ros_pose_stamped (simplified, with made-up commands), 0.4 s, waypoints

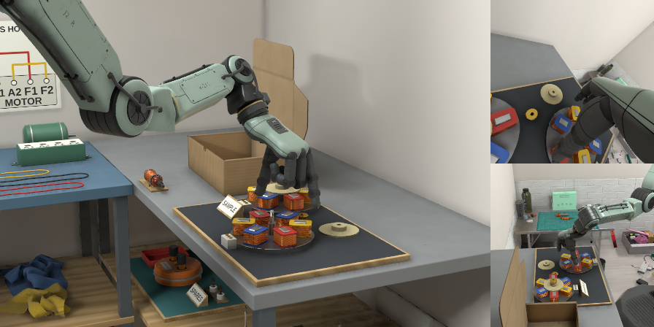R 698 26 93, 0 0 -100, 19 -98 0, 79, tips 20 -10 148, 19 124 149, 8 52 89, -13 48 80. Camera -393 -1033 550, 66 71 -25, 73 -68 0
pose: {position: {x: 0.6980, y: 0.0263, z: 0.0927}, orientation: {x: 0.995, y: 0.097, z: -0.001, w: 0.001}}
gripper: {position: 0.0793}
thumb: {thumb_x: 0.0200, thumb_y: -0.0104, thumb_z: 0.1483}
index: {index_x: 0.0193, index_y: 0.1239, index_z: 0.1487}
middle: {middle_x: 0.0079, middle_y: 0.0522, middle_z: 0.0893}
ring: {ring_x: -0.0133, ring_y: 0.0484, ring_z: 0.0796}

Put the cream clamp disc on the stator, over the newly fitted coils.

pose: {position: {x: 0.6989, y: 0.0256, z: 0.0955}, orientation: {x: 0.995, y: 0.101, z: -0.001, w: 0.001}}
gripper: {position: 0.0758}
thumb: {thumb_x: 0.0197, thumb_y: -0.0061, thumb_z: 0.1483}
index: {index_x: 0.0193, index_y: 0.1203, index_z: 0.1493}
middle: {middle_x: 0.0080, middle_y: 0.0519, middle_z: 0.0895}
ring: {ring_x: -0.0133, ring_y: 0.0484, ring_z: 0.0798}
